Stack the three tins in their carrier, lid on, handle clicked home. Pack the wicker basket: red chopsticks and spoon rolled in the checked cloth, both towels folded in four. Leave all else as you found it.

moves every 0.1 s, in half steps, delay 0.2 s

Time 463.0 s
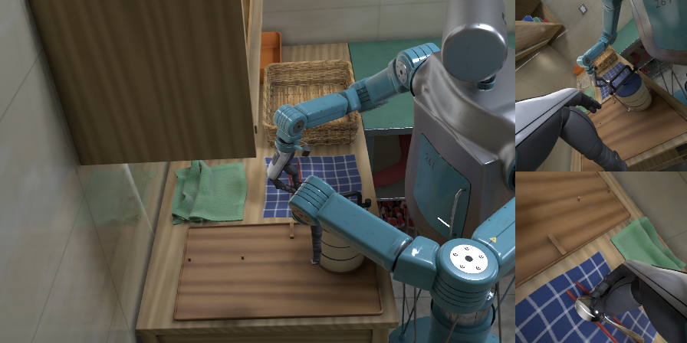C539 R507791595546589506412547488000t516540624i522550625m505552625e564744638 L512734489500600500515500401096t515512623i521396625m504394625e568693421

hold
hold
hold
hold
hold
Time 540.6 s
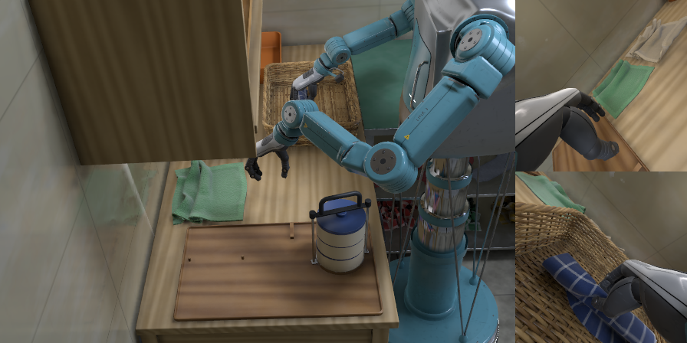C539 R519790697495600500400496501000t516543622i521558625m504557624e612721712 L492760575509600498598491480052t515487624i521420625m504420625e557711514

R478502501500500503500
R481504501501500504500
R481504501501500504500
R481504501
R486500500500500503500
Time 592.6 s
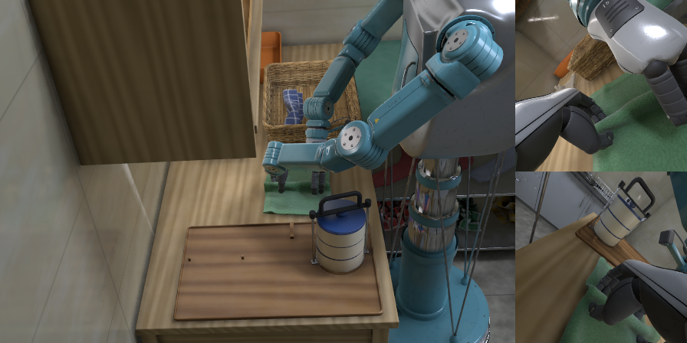C539 R526798604499600499480498402010t517542619i520564623m504569623e565725685 L496798605500600502515502401010t518458619i520436623m504431623e546716541

Rt500502500i500493499m500497501 Lt499498500i500507499m500504500
Rt499497502i501497500m500500501 Lt498503502i500503500m500500501
Rt498487504i501504501m500504502 Lt498513504i501496501m500495502
Rt498481504i501509501m500507501 Lt498519504i501491502m500492502
Rt498481503i500510501m500508501 Lt498518503i501490502m500492502
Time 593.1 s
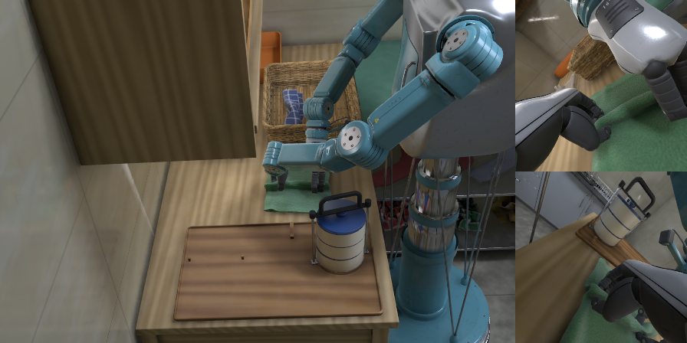C539 R526798604499600498480498402012t517538621i521564624m504566624e565725685 L496798605500600502515502401013t517463621i520436624m504434624e546716541

Rt499484502i500509502m500507502 Lt499515502i500491501m500493501
Rt499488501i500506501m500505501 Lt499511501i500494500
Rt500490501m500504501 Lt499508500i500495500
Rt500498500i500499500m500499500 Lt500501500i500501500m500502500
Rt501511499i500494499m500497500 Lt501489499i500505500
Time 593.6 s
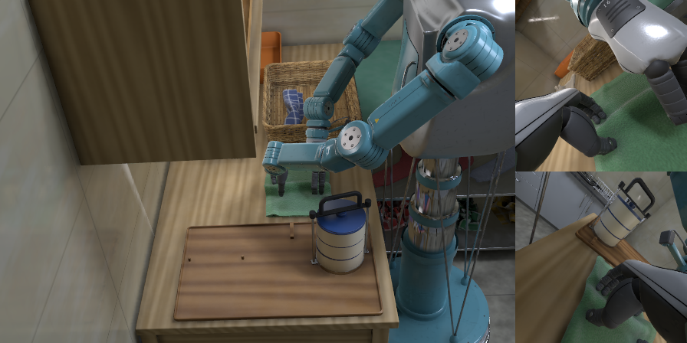C539 R526797604499600498480498402041t514518624i521574625m504574625e565725685 L496797605500600502515502401041t515482624i521425625m504426625e546716541

Rt502526494i500485497m500492498 Lt502475495i500514497m500507498
Rt504537488i499478494m500489497 Lt504463488i499521494m500511497
Rt504534486i499479493m500488496 Lt504466486i499522493m500512496
Rt502518493i499486496m500492499 Lt502482492i499513496m500508498
Rt501510497i500491498m500496500 L500502500t501490497i500510498m500504500
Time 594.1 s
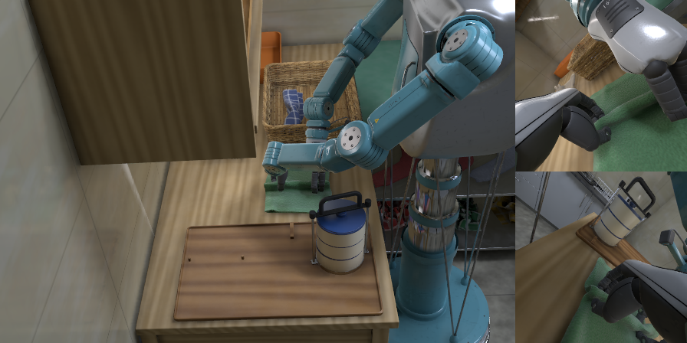C539 R526798604499600499480499402007t516541620i521562623m504564623e565725685 L496798605500600502515502401007t517459620i521438623m504435623e546716541

Rt501506499i500493499m500498501 Lt500494499i500508499
Rt500503500i500495499 Lt500497500i500505499m500502500
Rt500502500i500495499 Lt499498500i500505499m500502500
Rt500499501i500497500m500499501 Lt499501501i500503500m500501501
Rt499492503i501504501m500500501 Lt498508503i500496501m500500502
Rt499497501i500501500m500501500 Lt499503502i500499500m500499501
Rt500506499i500496499m500499500 Lt500493498i500505498m500502499
Rt501511497i500492498m500497499 Lt501486495i500509497m500503498
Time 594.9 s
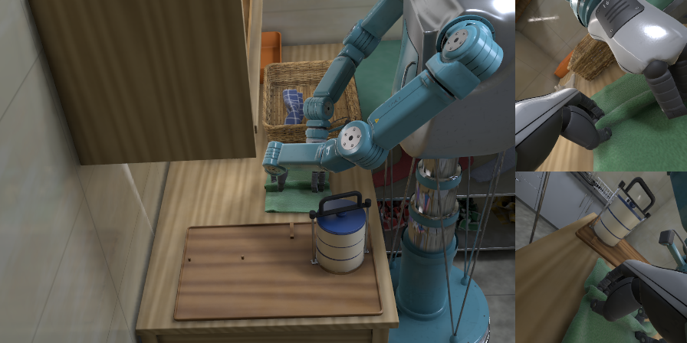C539 R526797604499600498480498402012t516536623i521563625m504563625e565725685 L496797605500600502515502401012t516464623i521437625m504437625e546716541

Rt501514495i500490497m500496499 Lt501485494i500510497m500504498
Rt503524490i499484494m500492497 Lt502478490i499516494m501507497
Rt503528486i499481492m501490496 Lt503472486i499520492m501509497
Rt504530485i499479491m501490496 Lt504471485i499520492m501509497
Rt504530484m501490496 Li499520492m500509497
Ri498479491 Lt503471484i498521491m500510496
Ri498478491m500489496 Lt503470484
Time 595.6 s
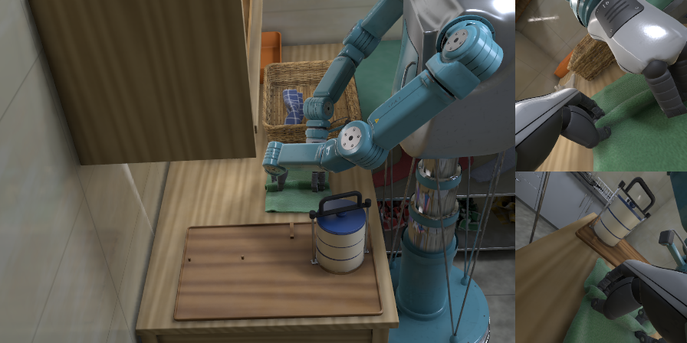C539 R526798604499600498480498402005t516540622i522560624m505561624e565725685 L496798605500600502515502401005t516459622i522440624m505439624e546716541

Rt504530484 Li499522491m500510496
hold
Rt502533482m500488495 Lt505470484m501510496
Ri489483492 Lt504469484i499522490m501511496
hold
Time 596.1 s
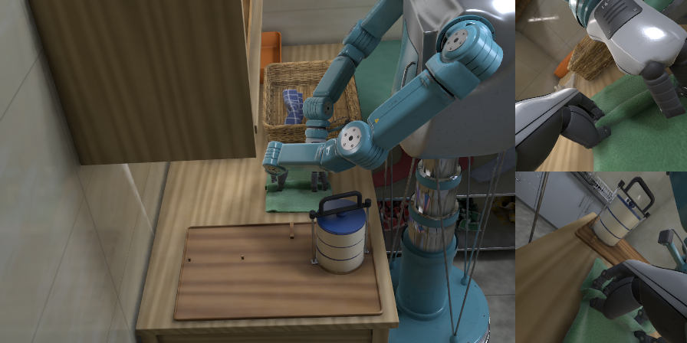C539 R526797604499600498480498402004t518539623i531557624m504561624e565725685 L496797605500600502515502401004t516459622i521440625m504440624e546716541

Ri492480491
Rt506532483i497478490 Lt500467483i490519492m500510496
Ri499477490
Li492521491m500510496
Ri494479490m501488495 Lt503468482i499525489
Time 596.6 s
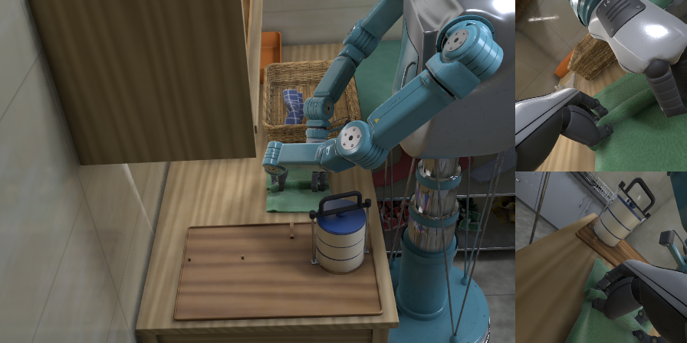C539 R526797604499600498480498402004t515540623i525558625m504560624e565725685 L496797605500600502515502401003t518459623i521440625m504442624e546716541

Ri498478489
Lt503467482m501510496
R501502502i496478490 L498502497
R500494503m501487495 L498494497
R498486501 L496486498
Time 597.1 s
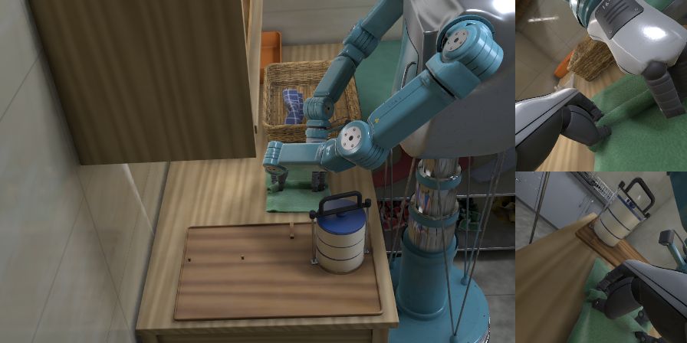C539 R526797604499600498480498402004t512540623i520558624m504561624e565725685 L497797605500600502514502401002t516459623i519440625m503443624e546716541

R498478501 L497480500
R500476500t509533482 L501476502
R500470500 L501470502e490486475
R499466498e490488514 L500466500e489482474
R497464500 L500464500
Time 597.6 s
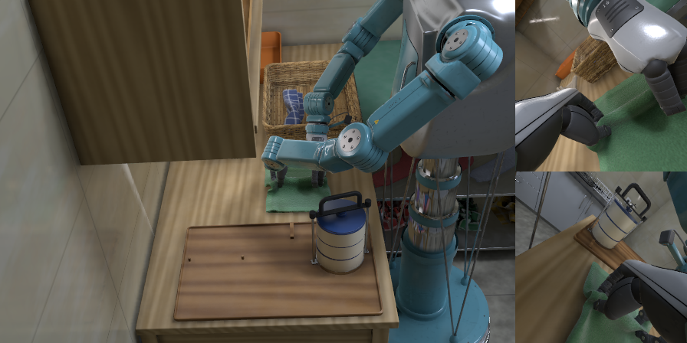C539 R526792605499600499480499402005t510540623i517558624m504561625e565724688 L496792605500600502515502401002t516459623i518440625m503443624e544714536

R500466500 L500466500
R500466500 L500466500
R500464500 L500464500
R500464500 L500464500
R500468500 L500468500
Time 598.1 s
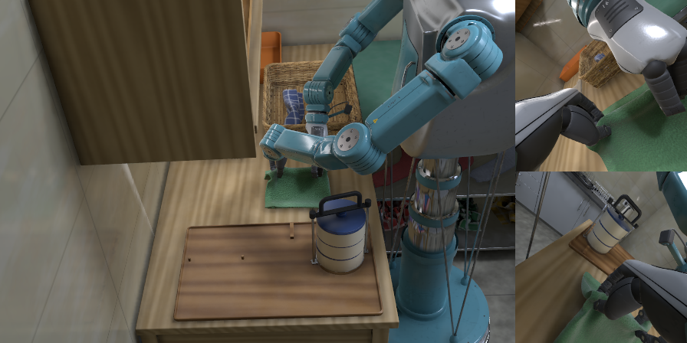C539 R526782604499600499480499402005t510540623i517558624m504561625e563721691 L496782605500600502515502401002t516459623i518440625m503443624e542710530

R500480500 L500480500
hold
hold
hold
hold
R502482499 L501482502
